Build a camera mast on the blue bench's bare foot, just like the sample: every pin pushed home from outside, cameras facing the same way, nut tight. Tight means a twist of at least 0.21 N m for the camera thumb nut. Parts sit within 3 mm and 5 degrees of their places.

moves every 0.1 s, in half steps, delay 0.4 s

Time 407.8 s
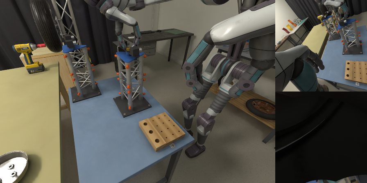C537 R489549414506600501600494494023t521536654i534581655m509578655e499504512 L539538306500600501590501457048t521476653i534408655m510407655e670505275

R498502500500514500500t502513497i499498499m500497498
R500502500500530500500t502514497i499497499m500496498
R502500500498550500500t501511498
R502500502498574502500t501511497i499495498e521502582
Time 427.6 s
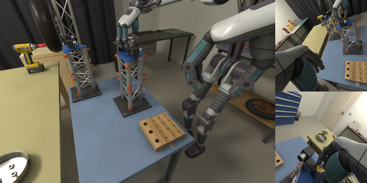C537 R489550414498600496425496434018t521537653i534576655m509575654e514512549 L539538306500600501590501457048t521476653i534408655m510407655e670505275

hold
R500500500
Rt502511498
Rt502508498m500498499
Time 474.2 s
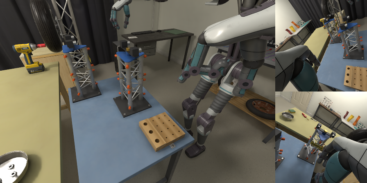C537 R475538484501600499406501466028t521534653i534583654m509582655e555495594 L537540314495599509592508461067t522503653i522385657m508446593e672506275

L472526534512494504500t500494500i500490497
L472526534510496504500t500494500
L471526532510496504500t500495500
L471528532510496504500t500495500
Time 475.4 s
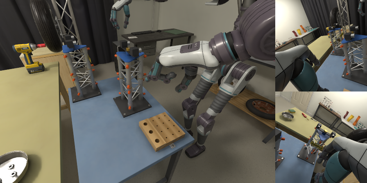C537 R475538484501600499406501466028t521534653i534583654m509582655e555495594 L519557337488594531594521473051t521485653i522382656m508446593e658530281

L471530530510496502500t500498500
L469530529510496502500
L469532527510498500500t500498500
L471530528510498500500
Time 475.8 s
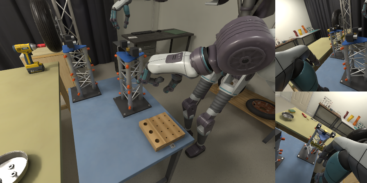C537 R475538484501600499406501466028t521534653i534583654m509582655e555495594 L512563343486592538594524476048t521482653i522382656m508446593e652539285

L471532528510498500500
L471532530510498500500t500499500
L471532530510498500500t500499500
L471532528510498500500
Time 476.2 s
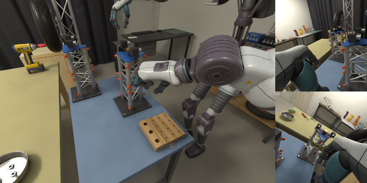C537 R475538484501600499406501466028t521534653i534583654m509582655e555495594 L505570351486588545595525481046t521480653i522382656m508446593e645549292

L471534528510498500500t500499500
L471534528510498500500t500499500
L473534530512498500500
L473534530512498500500t500502500i500496499
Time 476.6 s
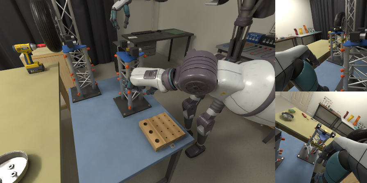C537 R475538484501600499406501466028t521534653i534583654m509582655e555495594 L498577357486584552595526484045t522479653i522382656m508446593e640556297

L473534528512500500500t500498500i499500500m500500498
L475534528512500498500t500501500i500497498m501500500
L477534531512500498500t500498500i500499498m500500501
L481532531512500498500m500500501
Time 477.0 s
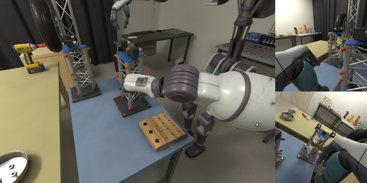C537 R475538484501600499406501466028t521534653i534583654m509582655e555495594 L493583363486580559596527487044t522479653i522382656m508446593e636561302

L483528530512500498500
L487522528510500500500i500502499
L492516525508500499500i500506500
L498510522506498499500t500499500i500507500
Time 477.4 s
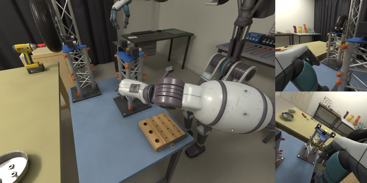C537 R475538484501600499406501466028t521534653i534583654m509582655e555495594 L487591370487574566596526489044t522478653i522382656m509446593e631568309

L500504522i500507500
L500500522502500500500i500507500
L501498520i500507500
L501500516t500499500i500507500
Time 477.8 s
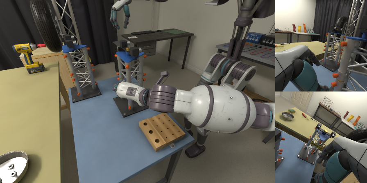C537 R475538484501600499406501466028t521534653i534583654m509582655e555495594 L485595377488569572596526491041t522477653i522386654m508446593e628573316

L502500512i500506500
L501500506t500498500i500506500
Li500506500
Lt500498500i500505500
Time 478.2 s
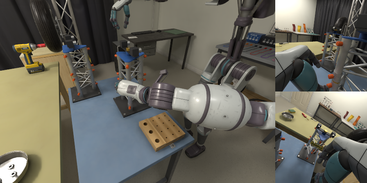C537 R475538484501600499406501466028t521534653i534583654m509582655e555495594 L485595381488568572596526491036t522477653i522395654m508446593e628574317

Lt500498500i500505500
Lt500498500i500505500
Lt500498500
Lt500497500i500504500
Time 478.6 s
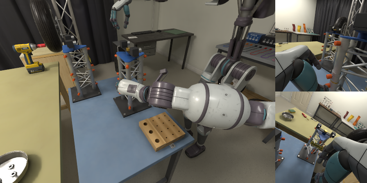C537 R475538484501600499406501466028t521534653i534583654m509582655e555495594 L485595382488568572596526492031t522475653i522401654m508446593e628574317

Lt500497500i500504500
Lt500497500
Lt500497500i500504500
Lt500497500
Lt500497500i500503500
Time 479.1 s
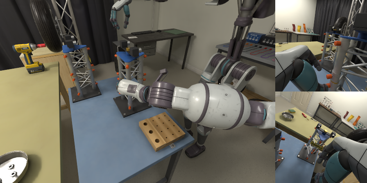C537 R475538484501600499406501466028t521534653i534583654m509582655e555495594 L485595382488568572596526492025t521472653i522407654m508446593e628574317

Lt500497500i500503500
Lt500496500i500503500
Li500503500
Lt499496500i500503500
Li500503500
Lt500496500i501503500
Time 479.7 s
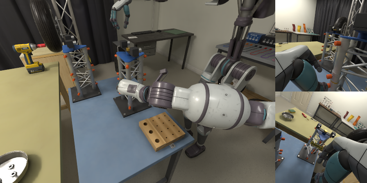C537 R475538484501600499406501466028t521534653i534583654m509582655e555495594 L485595382488568572596526492018t522468653i522412654m508446593e628574317

Lt500496500i500503500
Lt500496500i500503500
Lt500496500i500503500
Lt500496500i500504500
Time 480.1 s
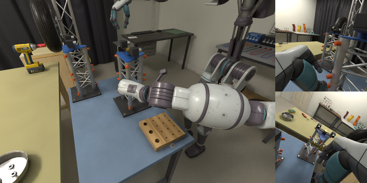C537 R475538484501600499406501466028t521534653i534583654m509582655e555495594 L485595382488568572596526492012t521464653i523416654m508446593e628574317

Lt500496500
Lt500496500i500504500
Lt500496500i501504500
Lt500496500
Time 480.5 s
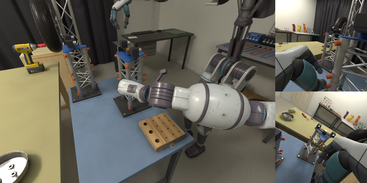C537 R475538484501600499406501466028t521534653i534583654m509582655e555495594 L485595382488568572596526492006t521459653i523419654m508446593e628574317

Lt500496500i501504500
Lt500496500i500504500
Lt500496500
Li500504500
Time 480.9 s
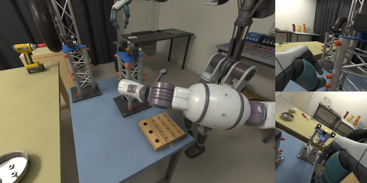C537 R475538484501600499406501466028t521534653i534583654m509582655e555495594 L485595382488568572596526492000t522454653i524423655m508446593e628574317

Li500504500
hold
Li501505500
Li501505500
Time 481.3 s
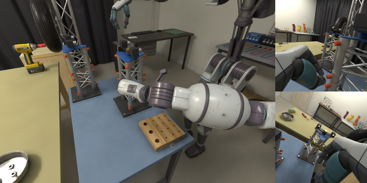C537 R475538484501600499406501466028t521534653i534583654m509582655e555495594 L485595382488568572596526492000t522450653i524428655m508446593e628574317

Lt500496499i501503499
Li500504498m500500497
L501500504m500500496
L503500509
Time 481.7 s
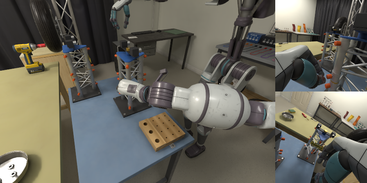C537 R475538484501600499406501466028t521534653i534583654m509582655e555495594 L485595382488568572596526492000t522449654i524431655m508446593e628574317

L502500511m500500496
L501500508
L499500506m500500497
L499500504i501503499
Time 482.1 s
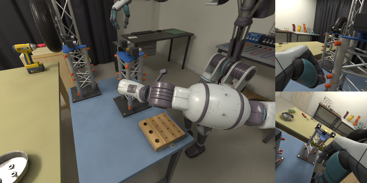C537 R475538484501600499406501466028t521534653i534583654m509582655e555495594 L485595382488568572596526492000t522449654i525432655m508446590e628574317

L501500504
L501500504
hold
L500500502
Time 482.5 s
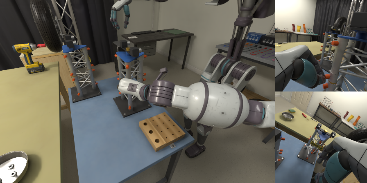C537 R475538484501600499406501466028t521534653i534583654m509582655e555495594 L486595384488568572596526492000t522449654i525432655m508446586e628575318

hold
Lt500497498
hold
hold
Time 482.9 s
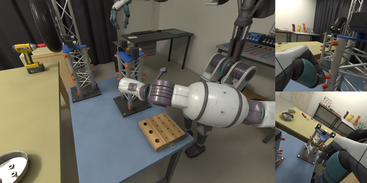C537 R475538484501600499406501466028t521534653i534583654m509582655e555495594 L486595385488568572596526492000t522448653i525432655m508446586e628575318

hold
Lt500497499
hold
hold
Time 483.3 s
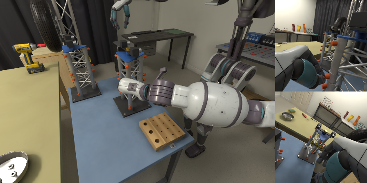C537 R475538484501600499406501466028t521534653i534583654m509582655e555495594 L486595385488568572596526492000t522448653i525432655m508446586e628575318

hold
Li500502499
L500500500
L499500484t500498499
L496500463
L497518457502502498500
L499546467505506495500
L499574480506506489500
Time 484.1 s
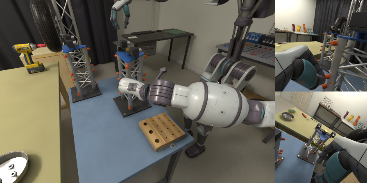C537 R475538484501600499406501466028t521534653i534583654m509582655e555495594 L486595384488568572596526491000t521449653i525432655m508446586e628574318

L494586487502502488500
L494592489498500486500e481506517
L496594489497498483500e478502513
L497588493495496483500
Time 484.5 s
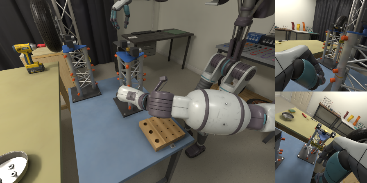C537 R475538484501600499406501466028t521534653i534583654m509582655e555495594 L485602377492566574597524490000t521449652i525432654m508446586e627574318

L500582502491496480500
L500558514491496482500
L501532529494496489500
L503514533495498493500t500497500
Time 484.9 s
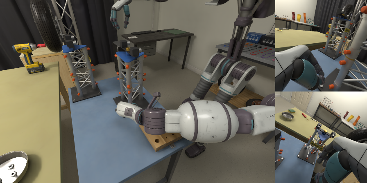C537 R475538484501600499406501466028t521534653i534583654m509582655e555495594 L484622374499567574599513490000t521449652i525432654m508446586e623576322

L503504531
L501498518
Lt500497499
hold
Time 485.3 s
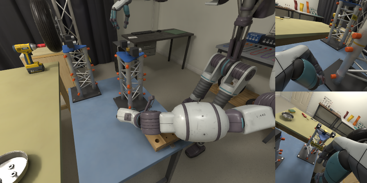C537 R475538484501600499406501466028t521534653i534583654m509582655e555495594 L485633378505570571600501492000t521449652i525432654m508446586e619577325

L500500500
hold
L499500504
L499500508500500502500
L500500510
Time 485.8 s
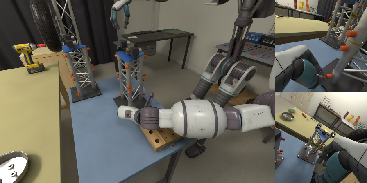C537 R475538484501600499406501466028t521534653i534583654m509582655e555495594 L485633382506571571600500492000t521448653i525432655m508446586e619578326

L501500508
L501500506
L501502506
L501502506
L499500506
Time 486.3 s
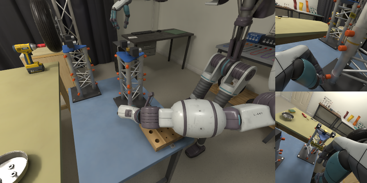C537 R475538484501600499406501466028t521534653i534583654m509582655e555495594 L485633383505571571600501492000t521448653i525432655m508446586e619578326

Lt500498499i501503500
hold
Lt500495499i501505499
Lt500494499i500504499m500499498
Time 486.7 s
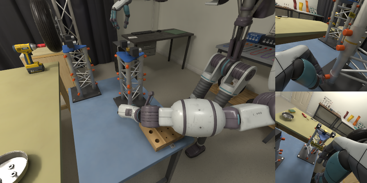C537 R475538484501600499406501466028t521534653i534583654m509582655e555495594 L485633384505571571600501492000t521448653i525432655m508446586e619578327

Lt500493499i500505499
Lt501493498i501506498m500499497
Lt501493498
Li501506498
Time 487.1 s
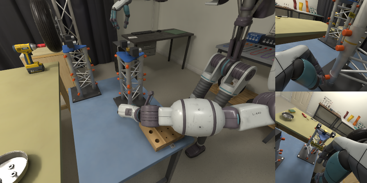C537 R475538484501600499406501466028t521534653i534583654m509582655e555495594 L485633385505571571600501492000t521449653i525432655m508446586e619578327

Lt501495499i500505499
Lm500501501
hold
Lt501497499i501504499m500501502
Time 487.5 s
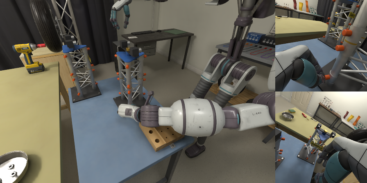C537 R475538484501600499406501466028t521534653i534583654m509582655e555495594 L485633385505571571600501492000t521447653i525432655m508445583e619578327

Lt501494498i501505498
L500500498
L500500478
L497500455t501496498
